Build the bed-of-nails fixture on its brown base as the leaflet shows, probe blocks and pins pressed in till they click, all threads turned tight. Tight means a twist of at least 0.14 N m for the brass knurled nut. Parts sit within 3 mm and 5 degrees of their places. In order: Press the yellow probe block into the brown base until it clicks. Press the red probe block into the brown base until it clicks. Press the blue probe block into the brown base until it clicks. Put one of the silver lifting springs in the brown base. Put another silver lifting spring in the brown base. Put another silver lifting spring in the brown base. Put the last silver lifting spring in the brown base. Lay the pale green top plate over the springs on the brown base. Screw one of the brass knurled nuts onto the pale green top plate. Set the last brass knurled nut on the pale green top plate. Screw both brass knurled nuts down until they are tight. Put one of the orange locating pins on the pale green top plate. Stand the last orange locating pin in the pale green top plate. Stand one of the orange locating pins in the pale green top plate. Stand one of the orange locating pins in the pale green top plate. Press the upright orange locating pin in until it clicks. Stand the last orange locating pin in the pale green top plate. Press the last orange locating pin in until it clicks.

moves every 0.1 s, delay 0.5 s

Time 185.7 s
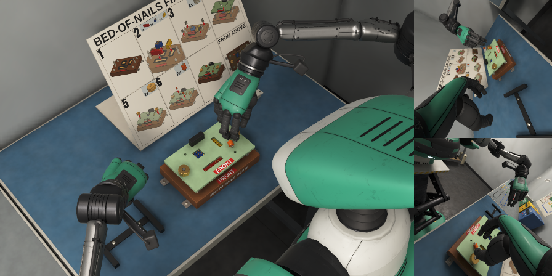C552 R514758464498600495439495421028t515525624i524568626m507568625r490540566l479539560e611713485 L454751414467590529445506417046t515483624i524422626m506422626r490460566l478461560e455718298

R511512547502514498500
R511512547502513498500
R510513543501512499500
R508517530501509500500e501500500
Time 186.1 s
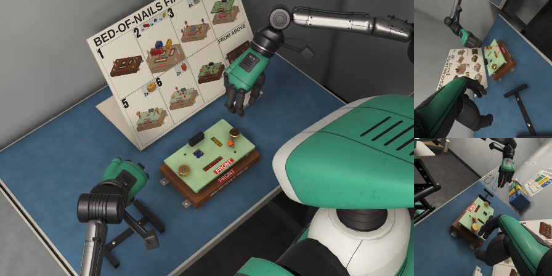C552 R519762485498600496424496435028t515525624i524568626m507568625r490540566l479539560e617715484 L454751414467590528445506417046t515483624i524422626m506422626r490460566l478461560e455718298

R505519516501505500500
R501514506
R500509501
R500504500
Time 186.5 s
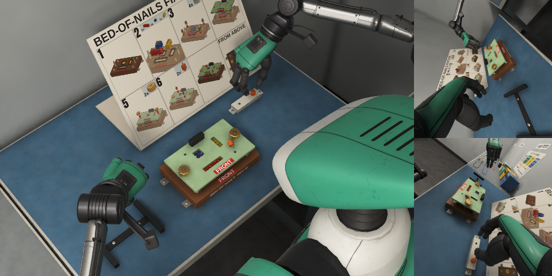C552 R524768505500600498413499450028t515525624i524568626m507568625r490540566l479539560e618717483 L454751414467590529445506417046t515483624i524422626m506422626r490460566l478461560e455718298

R500501500
hold
R500500499
hold
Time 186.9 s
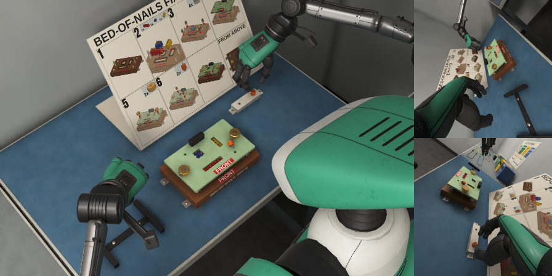C552 R525774509500600498411499454028t515525624i524568626m507568625r490540566l479539560e618717483 L454751414467590529445506417046t515483624i524422626m506422626r490460566l478461560e454718298

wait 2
R501505500
R501510500
R501512500
R500511500
R500509500
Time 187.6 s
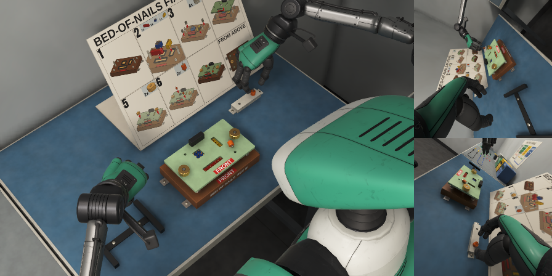C552 R525775509500600499411499454028t515525624i524568626m507568625r490540566l479539560e618717483 L454751414467590528445506417046t515483624i524422626m506422626r490460566l478461560e454718298

R500506500
hold
hold
Rt500503500i500496500m500497500
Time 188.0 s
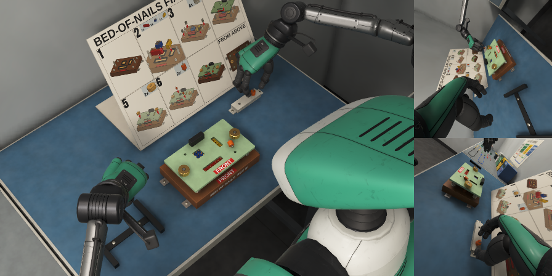C552 R526779509500600498411499454028t515525624i524568626m507568625r490540566l479539560e617718484 L454751414467590528445506417046t515483624i524422626m506422626r490460566l478461560e454718299

Rt500505500i500493500m500495500
Rt500505500m500495500
Rt500505500i500493499m500495500
Rt500504500i500493499m500495500
Rt500504500i500494500m500495500
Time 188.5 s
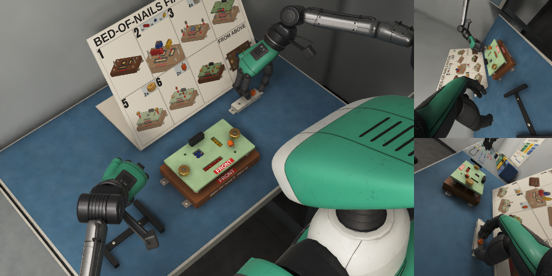C552 R525781509500600498411499454028t515525624i524568626m507568625r490540566l479539560e617719484 L454751414467590528445506417046t515483624i524422626m506422626r490460566l478461560e454718298

Rt500505500i500495500m500495500
Rt500500499i499500500m500495500
Rm500495500
Rt501508498i499496499m500498499
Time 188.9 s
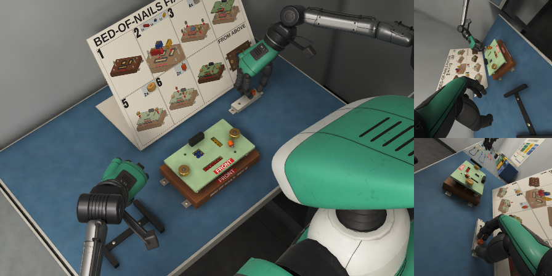C552 R525781509500600499411499454014t515531624i524559625m507562625r490540566l479539560e617719484 L454751414467590528445506417046t515483624i524422626m506422626r490460566l478461560e454718298

Rt501516496i499491498m499495497r500500498l500500498
Rt502521493i498489496m499492495r500500497
Rt502520493i497489495m499490495r500500497l501500497
Rt502514495i498491496m500492496r500500497
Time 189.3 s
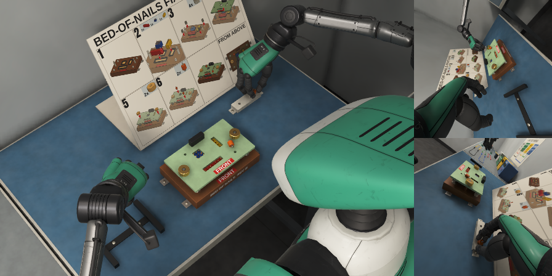C552 R525781509500600499411499454009t515532625i524556626m507557626r490540566l479539560e617719484 L454751414467590528445506417046t515483624i524422626m506422626r490460566l478461560e454718298

Rr500500497l501501497
Rr500500497
Rr500500497l500500498
R500498499r500501497l500500498
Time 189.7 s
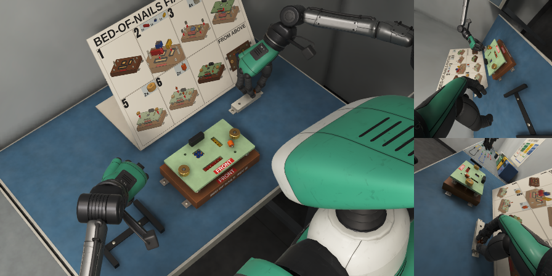C552 R525781509500600499411499454003t515537624i524554626m506556625r490540564l479539558e617719484 L454751414467590528445506417046t515483624i524422626m506422626r490460566l478461560e454718298

R499487498501501499500
R496476494
R486472481500503500500m499493496r499501498l500501498
R477475469500506500500
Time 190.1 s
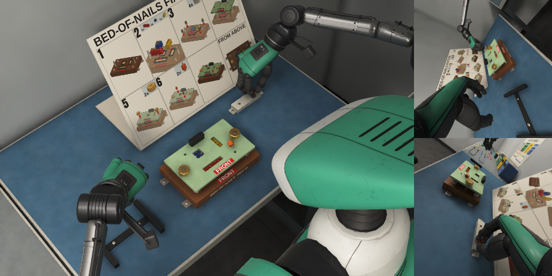C552 R525781509500600499411499454004t515536624i525554625m507556625r490540560l479540554e617719484 L454751414467590528445506417046t515483624i524422626m506422626r490460566l478461560e454718298

R471480461500507500500
R468484458500507501500r500502499l500501499e489491503
R467485457500508501500e487488503
R468485457499508500500
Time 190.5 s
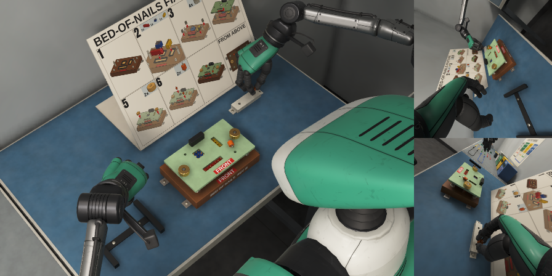C552 R524774507500600499411500455004t515536624i525554625m507556625r490541558l479540553e618717483 L454751414467590528445506417046t515483624i524422626m506422626r490460566l478461560e454718299

R468486457499508500500
R468487457500508500500
R468486457500508501500e470484502 L500500500
R468486457500508501500
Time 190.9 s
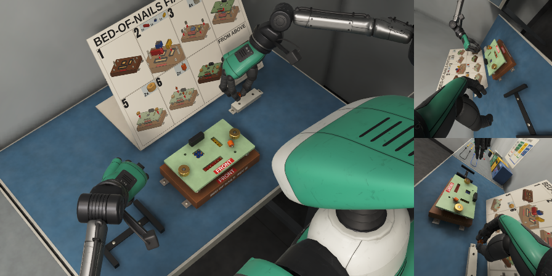C552 R511766491500600500406500465003t515536624i525554625m506556625r490543556l478542551e614713484 L454751414467590528445506417046t515483624i524422626m506422626r490460566l478461560e455718298

R468492458500508501500
R471501460500507500500t502515495i497490496
R480513473499505500500
R490523487t502514495
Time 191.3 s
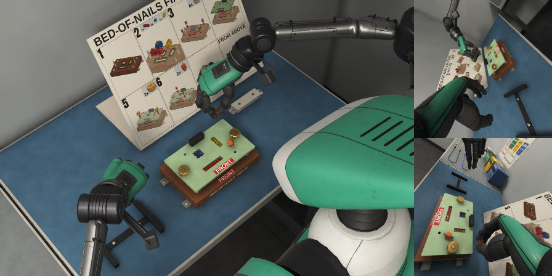C552 R497760473500600500403500476003t515537624i525554625m506556625r490543556l478542550e603708486 L454751414467590528445506417046t515483624i524422626m506422626r490460566l478461560e455718298

R497521496t502515495e493505500
R501513500t502514495m499493497e498502500
R501505500
R501502500
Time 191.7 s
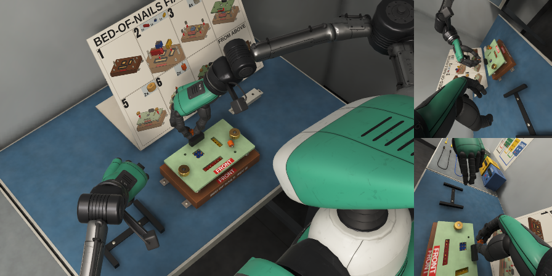C552 R485759455500600500401500486003t515537624i524554625m506556625r490543556l478542550e588704486 L454751414467590528445506417046t515483624i524422626m506422626r490460566l478461560e455717298

R500501500
hold
hold
hold
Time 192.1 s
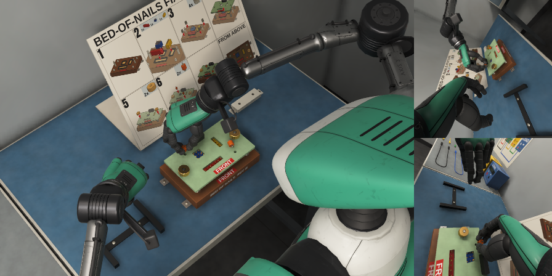C552 R483766454500600500401500487003t515537624i524553625m506556625r490543556l478542550e587706486 L454751414467590528445506417046t515483624i524422626m506422626r490460566l478461560e455718298

hold
R501501500500501499500
R501502500499501499500
R500503500499500499500
R500503500
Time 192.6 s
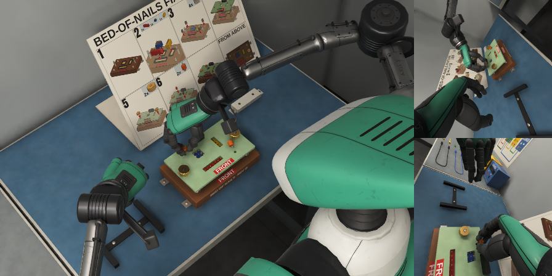C552 R483767454500600499401500487003t515537624i524553625m506556625r490543556l478542550e587706486 L454751414467590528445506417046t515483624i524422626m506422626r490460566l478461560e455718298

R500502500
R501502500
R501502500
R500502500t502515495i497490496
R500503500
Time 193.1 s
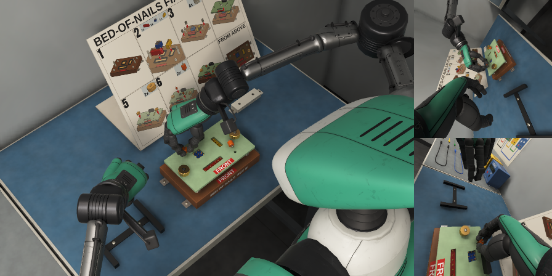C552 R483768454501600498401501488003t515537624i524553625m506556625r490543556l478542550e586707486 L454751414467590528445506417046t515483624i524422626m506422626r490460566l478461560e455718298

Rt502517494i497489495m500492496
Rt502519493i497488495m500491496
Rt502520492i496488494m500491495
hold
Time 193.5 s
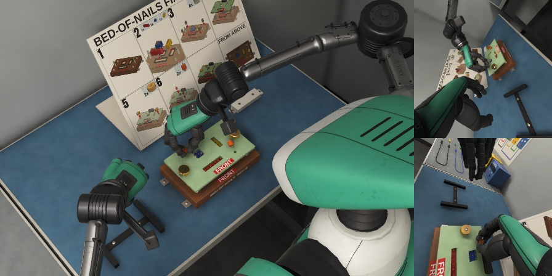C552 R483768454501600499401501488003t515537623i524553625m506556625r490543556l478542550e586707486 L454751414467590529445506417046t515483624i524422626m506422626r490460566l478461560e455718298

R500502500
hold
hold
R500503501t504525489i498485493m500488494
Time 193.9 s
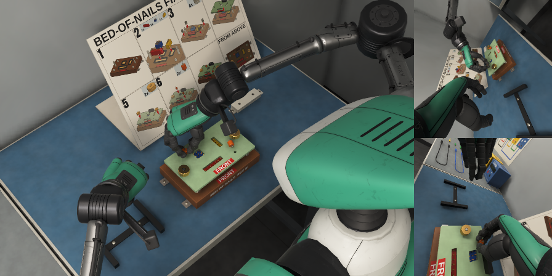C552 R483769454501600499401501488002t515537623i524552625m506556625r490543556l478542550e586707486 L454751414467590529445506417046t515483624i524422626m506422626r490460566l478461560e455718298

Rt504526489
R500504500t504526488i496485493m499487494
R500505500
Rt505526488
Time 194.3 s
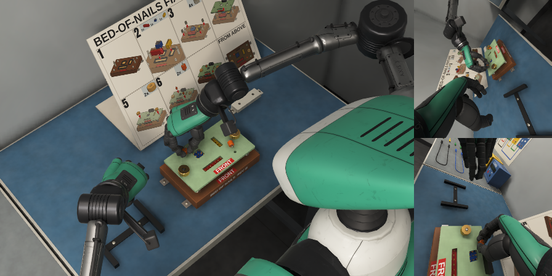C552 R483769453501600498401501488003t514537623i522553625m506556625r490543556l478542550e586707486 L454751414467590529445506417046t515483624i524422626m506422626r490460566l478461560e455718298

Ri500487494m499485492
hold
hold
hold
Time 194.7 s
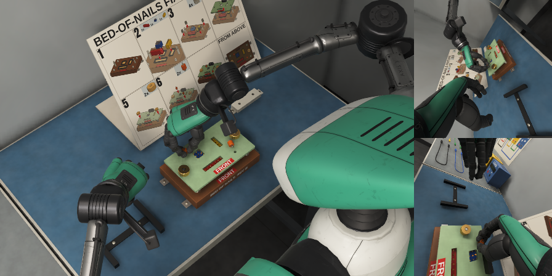C552 R483769453501600498401500488002t512537623i520552624m506558626r490543556l478542550e586707486 L454751414467590529445506417046t515483624i524422626m506422626r490460566l478461560e455718298

hold
R500503501i499488495m502484492
R500503500
R500502499
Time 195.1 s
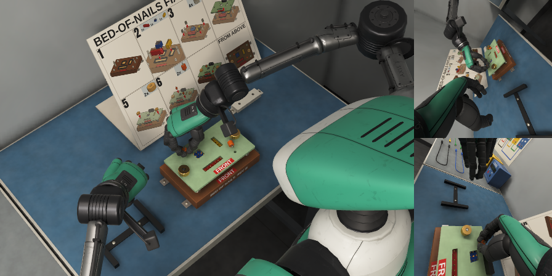C552 R483769453501600498401500488001t514538623i521551624m504557625r490543556l478542550e586707486 L455751414467590529445506417046t515483624i524422626m506422626r490460566l478461560e455718298

R501501498m495486493
R501501497i499491496m495484492
Rm495483491
hold
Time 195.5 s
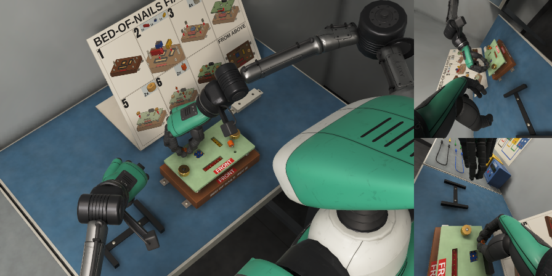C552 R483769453501600499401500488002t514537623i522550624m510558626r490543556l478542550e586707486 L454751414467590529445506417046t515483624i524422626m506422626r490460566l478461560e455718298

R500501499t507524489i498497498m497480489
Rt505522491i498495498m500481490
hold
Rt507521491
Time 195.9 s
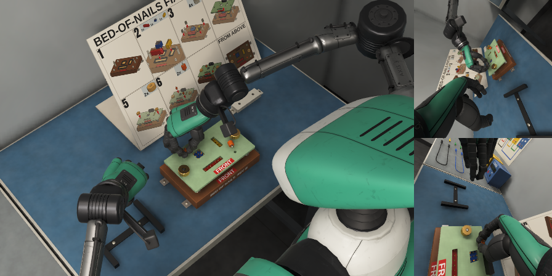C552 R483769453501600499401501488000t513539623i523545622m508560627r490543556l478542550e586707486 L454751414467590528445506417046t515483624i524422626m506422626r490460566l478461560e455718298

hold
Rt509522490m494479489
hold
Rt509522492m498482492
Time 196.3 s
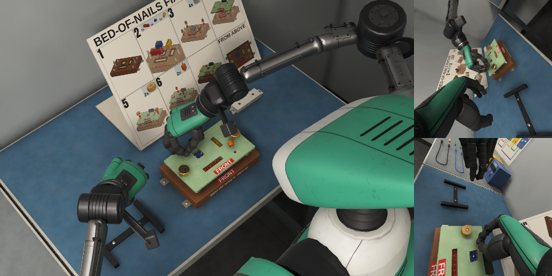C552 R483769453501600499401501488000t512540623i522544622m511561627r490543556l478542550e586707486 L454751414467590528445506417046t515483624i524422626m506422626r490460566l478461560e455718298

Rt502519493i498495498m504489495
Rt501515495i498495498m504491496
Rt501513495i498496498
Rt502511496i499497499m501489495
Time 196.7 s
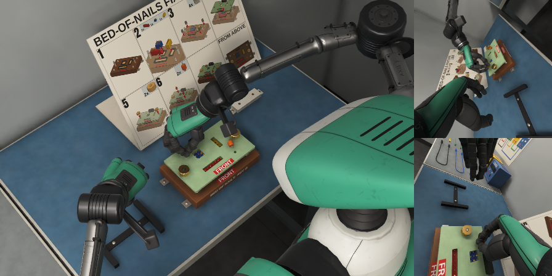C552 R484769453501600499401501488000t515541622i523546623m501556625r490543556l478542550e586707486 L454751414467590528445506417046t515483624i524422626m506422626r490460566l478461560e455718298

Rt503510496i499498499
Rt502509497m500489495
Ri500499500
R501501499t501509497i500500499
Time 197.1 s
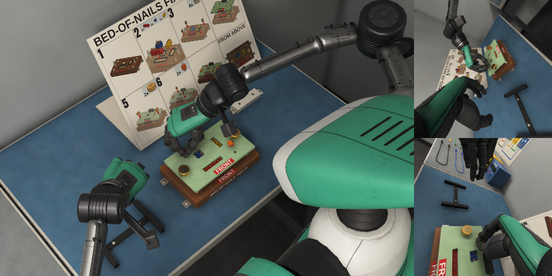C552 R484769453501600499401501488000t514541623i523547624m505560627r490543556l478542550e586707486 L454751414467590528445506417046t515483624i524422626m506422626r490460566l478461560e455718298

R502501499i500500499m501490495
R503501499t501508497
R503501499
R503501499t501507498i500500501
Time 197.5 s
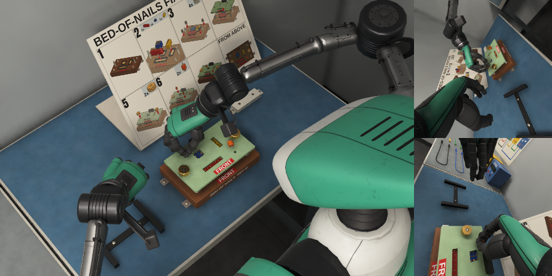C552 R484769453501600499401501488000t515541623i523547624m505559627r490543556l478542550e586707486 L454751414467590528445506417046t515483624i524422626m506422626r490460566l478461560e455718298

Rt501506498
hold
hold
hold
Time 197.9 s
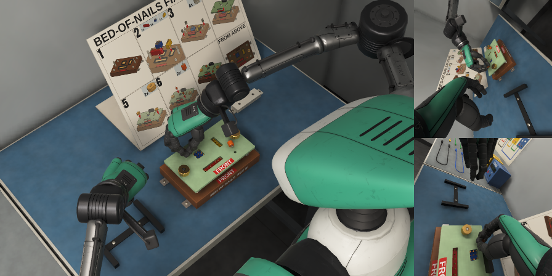C552 R484769453501600499401501488000t515542623i523547623m506561627r490543556l478542550e587707486 L454751414467590528445506417046t515483624i524422626m506422626r490460566l478461560e455718298

R501501499
R500501499
hold
hold
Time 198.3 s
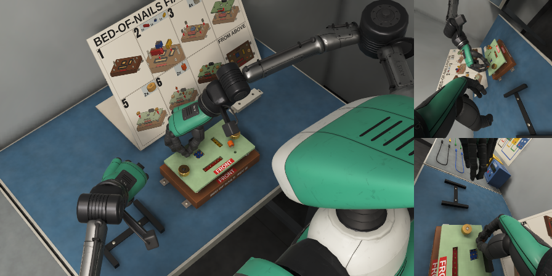C552 R484769453501600499401500488000t516542623i523547624m506561627r490543556l478542550e587707486 L454751414467590528445506417046t515483624i524422626m506422626r490460566l478461560e455718298

hold
hold
hold
Rt502507498i500502501m500491497
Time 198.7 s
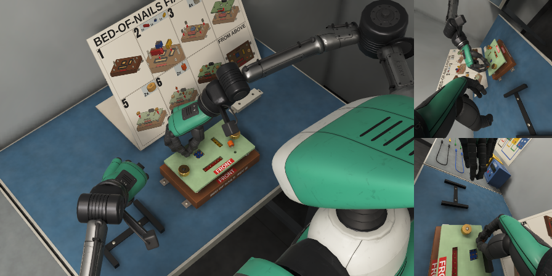C552 R484769453501600499401501488000t516541623i523547624m506561627r490543556l478542550e587707486 L454751414467590528445506417046t515483624i524422626m506422626r490460566l478461560e455718298

hold
Ri500502501
Ri500502501m499490496
Rt502506498i500502501
Ri500502501m500492497
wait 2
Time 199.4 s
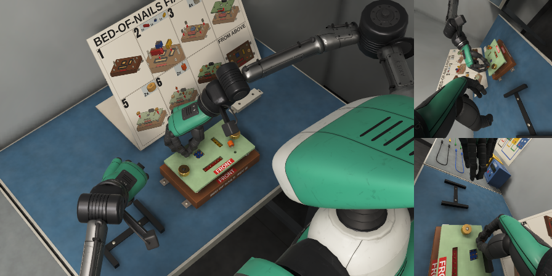C552 R484769453501600499401501488000t516542623i523548624m506562628r490543556l478542550e587707486 L454751414467590528445506417046t515483624i524422626m506422626r490460566l478461560e455718298

hold
R500500500
R500499500
R501498500501500504500
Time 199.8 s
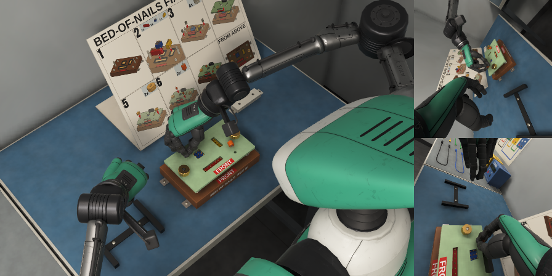C552 R484769453501600499401501488000t516542623i523548625m505562628r490543556l478542550e587707486 L454751414467590528445506417046t515483624i524422626m506422626r490460566l478461560e455718298

R503498500501500508500
R503499500501500509500
R503499500501500509500
R502499500501500508500
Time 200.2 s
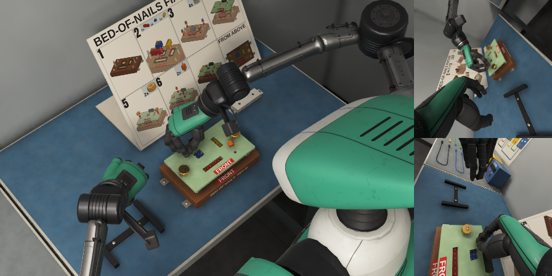C552 R484768453501600499401501488000t516542623i523548625m506562628r490543556l478542550e587707486 L454751414467590528445506417046t515483624i524422626m506422626r490460566l478461560e455718298

R502500500501500507500
R501500500501500505500
R501500500
R501499500500500501500
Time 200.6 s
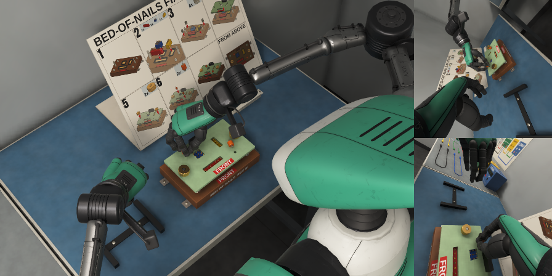C552 R485768453491600500401491488000t516542623i523548625m506562628r490543556l478542550e593709487 L454751414467590529445506417046t515483624i524422626m506422626r490460566l478461560e455718298

hold
R500500500
hold
hold
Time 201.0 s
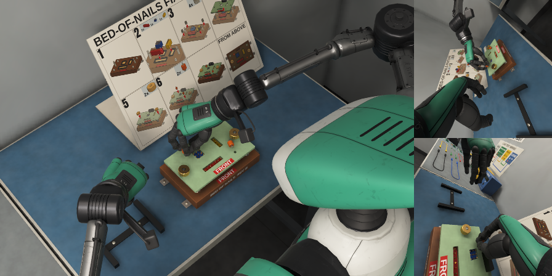C552 R485768453482598501402482487000t516542623i523548625m506562628r490543556l478542550e596711487 L454751414467590528445506417046t515483624i524422626m506422626r490460566l478461560e455718298

hold
R500501500
R500502500
R500502500e500496500
R500502500e500497500
Ri501502501
hold
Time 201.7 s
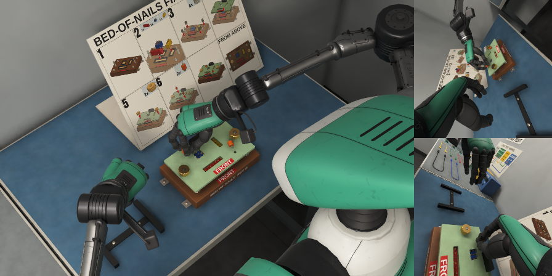C552 R485768453481598501403481487000t516542623i523548625m506562628r490543556l478542550e596711487 L454751414467590528445506417046t515483624i524422626m506422626r490460566l478461560e455718298

hold
hold
Ri500502501
Rm500495498
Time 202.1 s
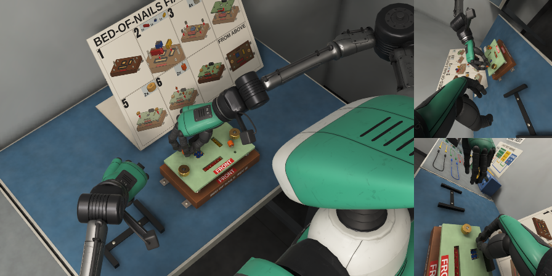C552 R485769453481598501403481487000t516542623i523549625m506562628r490543556l478542550e596710487 L454751414467590529445506417046t515483624i524422626m506422626r490460566l478461560e455718298

Ri500502501
hold
Ri500502501
hold
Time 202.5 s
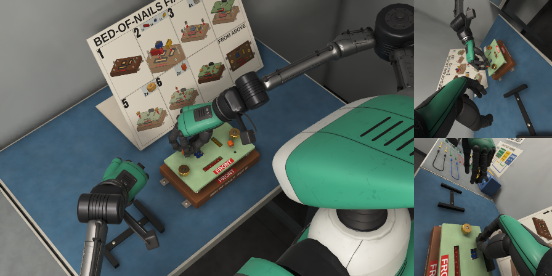C552 R485769453481598501403481487000t516542623i524549625m506562628r490543556l478542550e596710487 L454751414467590528445506417046t515483624i524422626m506422626r490460566l478461560e455718298

Ri500501500m500496499
hold
hold
hold
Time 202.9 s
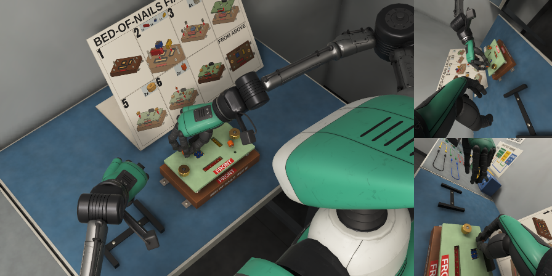C552 R485769453481598501403481487000t516542623i523550626m506563628r490543556l478542550e596710487 L454751414467590528445506417046t515483624i524422626m506422626r490460566l478461560e455718298

hold
Rm500497498
hold
Rm500496499
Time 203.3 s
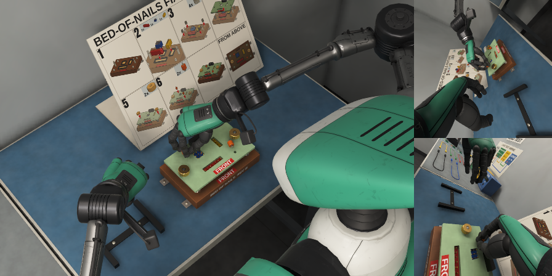C552 R485769453481598501403481487000t516543623i524551626m506563629r490543556l478542550e596710487 L454751414467590528445506417046t515483624i524422626m506422626r490460566l478461560e455718298

hold
hold
Rm500496499
Rt500497501m500503500
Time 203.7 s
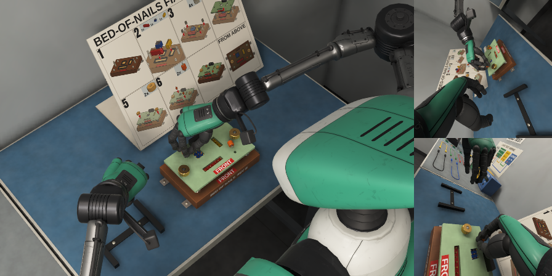C552 R485769453481598501403481487000t516543623i524551626m505564628r490543556l478542550e596710487 L454751414467590528445506417046t515483624i524422626m506422626r490460566l478461560e455718298

Rt500493502
hold
Rt500496501m501503500
Rm501503500
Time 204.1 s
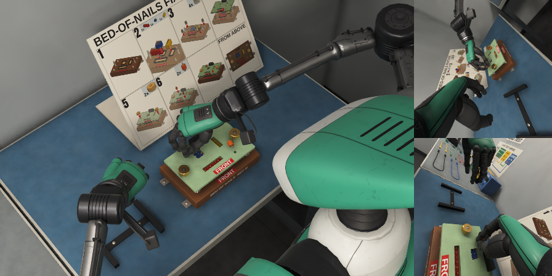C552 R485769453481598501403481487000t516543623i524551626m505564629r490543556l478542550e596710487 L454751414467590528445506417046t515483624i524422626m506422626r490460566l478461560e455718298

Rm501501500
Rm500499500
hold
Rm499499500
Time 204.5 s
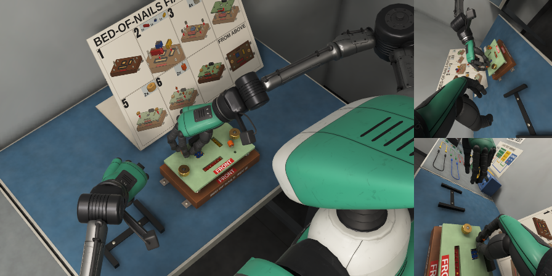C552 R485769453481598501403481487007t515537624i523551625m505568629r490543556l478542550e596710487 L454751414467590529445506417046t515483624i524422626m506422626r490460566l478461560e455718298

hold
hold
hold
R501500499
